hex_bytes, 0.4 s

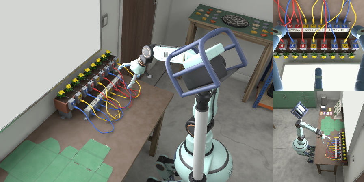R 32 938 1205, -42 88 21, -78 -23 -58, 133, tips 0 -74 147, 65 38 146, -65 37 147. Base. Camera 1228, 5 65 75, 100 -8 0

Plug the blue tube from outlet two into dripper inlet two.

done
